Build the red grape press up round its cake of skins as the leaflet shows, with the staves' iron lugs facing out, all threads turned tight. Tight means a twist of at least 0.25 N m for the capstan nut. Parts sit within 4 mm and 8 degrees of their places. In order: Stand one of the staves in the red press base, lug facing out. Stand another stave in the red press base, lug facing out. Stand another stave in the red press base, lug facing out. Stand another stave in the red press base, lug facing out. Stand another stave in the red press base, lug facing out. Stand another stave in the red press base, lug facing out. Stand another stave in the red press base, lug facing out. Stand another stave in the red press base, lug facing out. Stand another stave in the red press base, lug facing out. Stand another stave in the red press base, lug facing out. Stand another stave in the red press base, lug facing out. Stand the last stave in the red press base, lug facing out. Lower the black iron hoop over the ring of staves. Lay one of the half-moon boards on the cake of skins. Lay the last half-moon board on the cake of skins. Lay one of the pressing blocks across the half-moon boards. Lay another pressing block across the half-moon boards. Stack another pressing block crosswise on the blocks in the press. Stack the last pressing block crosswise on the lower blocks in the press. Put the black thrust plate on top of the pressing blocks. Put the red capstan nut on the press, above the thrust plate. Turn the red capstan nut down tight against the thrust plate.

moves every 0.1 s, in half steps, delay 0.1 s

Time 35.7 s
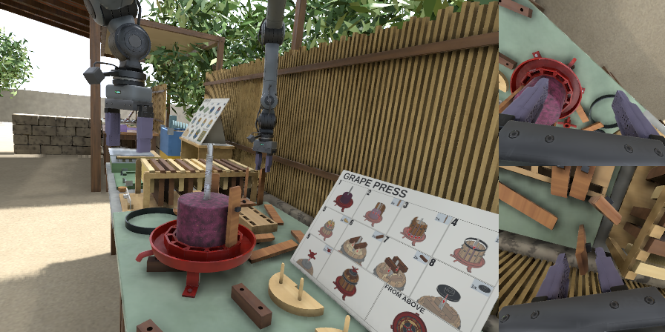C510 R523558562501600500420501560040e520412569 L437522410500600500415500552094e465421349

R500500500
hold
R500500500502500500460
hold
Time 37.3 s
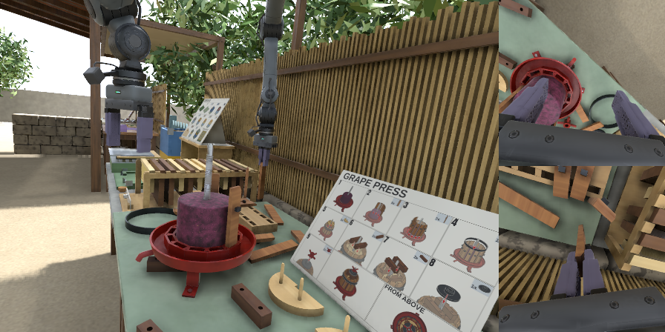C510 R523549560501600501422500563011e518405572 L437522410500600500415500552094e465421349

R476470404500536500500
R476482394500538500500
R474486394500540500500
R478486393500542500500
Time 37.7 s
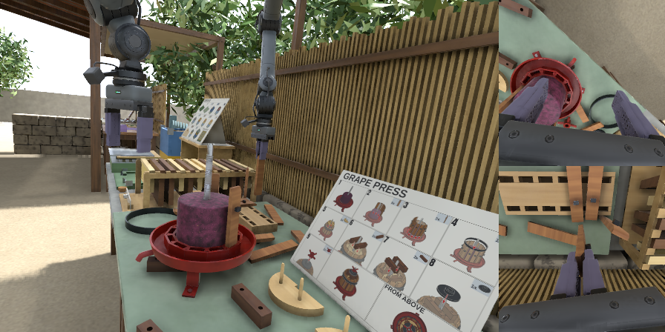C510 R518541540500600500442500581011e516402573 L437522410500600500415500552094e465421349

R476486394500542500500
R474488394500544500500
R474488394500544500500
R476490394500544500500e528560468
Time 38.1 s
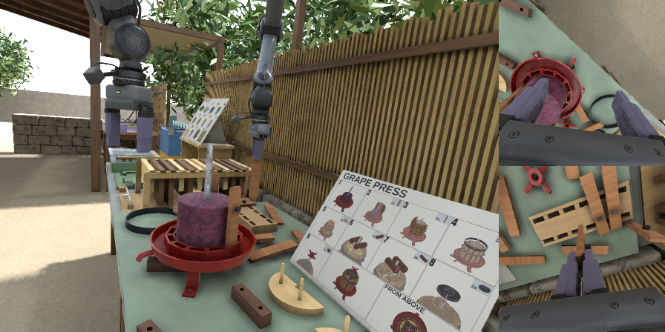C510 R512538516501600500472500596011e519410570 L437522410500600500415500552094e465421349

R474490396500546500500
R476488394500544500500
R474488394500542502500
R474490394498542500500
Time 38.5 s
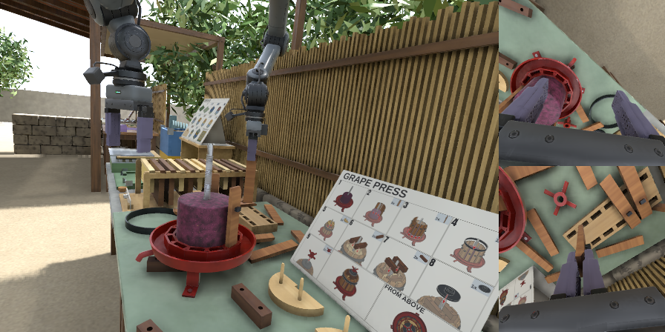C510 R507535492501600500506500600011e525425561 L437522410500600500415500552094e465421349

R474492396498542500500
R474492396500538500500e532568415
R474494394500536500500e521564410
R468504396500534500500e501558412
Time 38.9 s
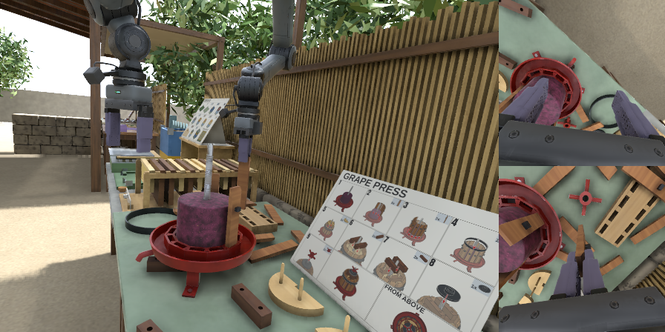C510 R501533469501600500536500593011e532440544 L437522410500600500415500552094e465421349

R463512407500526502500e484550417
R467516432500514500500e479536435
R477518460e481522457
R487510483e490510481
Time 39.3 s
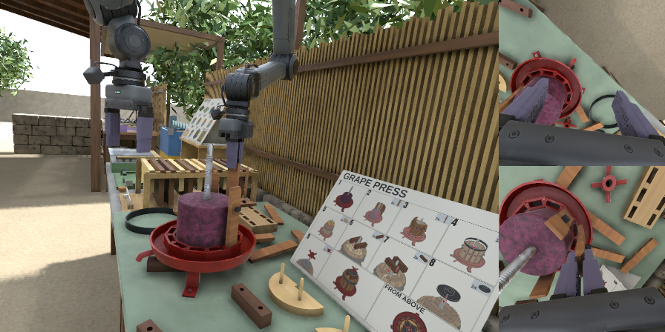C510 R494536449501600500554500584011e530451526 L437522409500600500415500552094e465421349

Re498502496
R502500500
hold
hold
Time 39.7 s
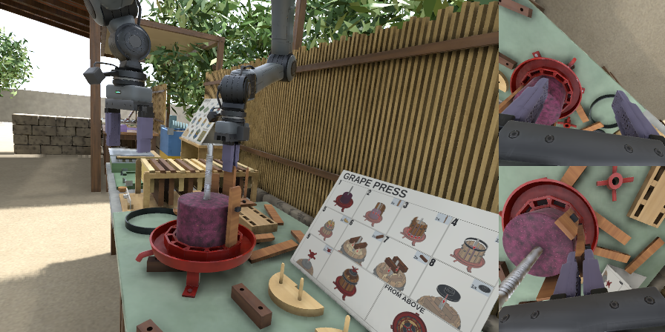C510 R492537447501600500554500584011e528453524 L437522410500600500415500552094e465421349

R498502500500502500500
R496506498
R496508498
R500510500
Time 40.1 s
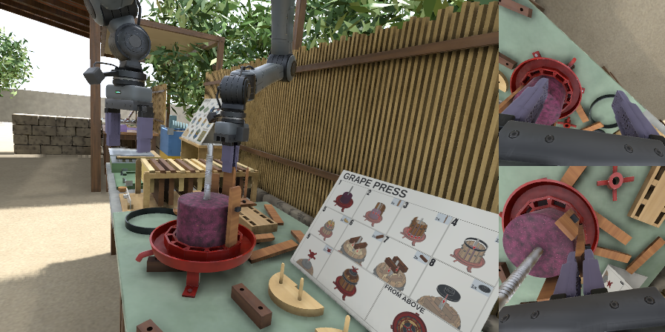C510 R492538446501600500555500584011e528453523 L437522410500600500415500552094e465421349

R500512500
R500512500
R500510500500500500500
R500510500
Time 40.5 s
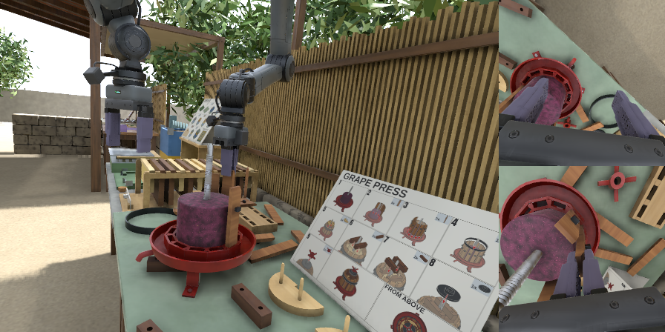C510 R492540446500600500555500584011e527453523 L437522410500600500415500552094e465421349

R500510500
R502510500
R500510500
R498512500
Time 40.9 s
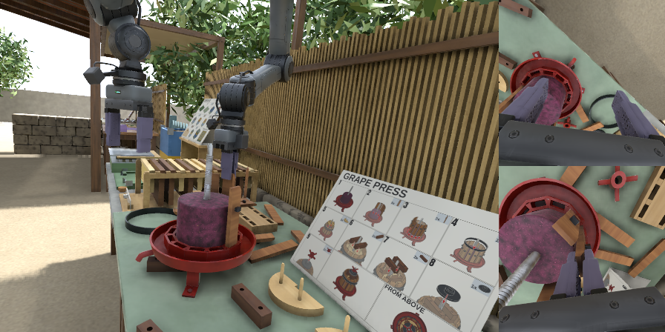C510 R492543446500600500555500584011e525454523 L437522410500600500415500552094e465421349

R500512500
R500510500
R500500500
hold
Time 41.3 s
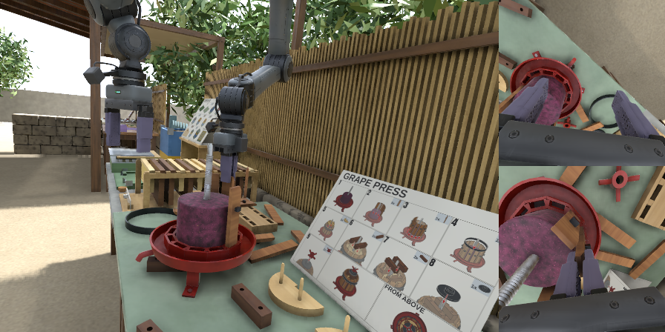C510 R491544446501600500555500584011e525454522 L437522410500600500415500552094e465421349

hold
hold
hold
hold
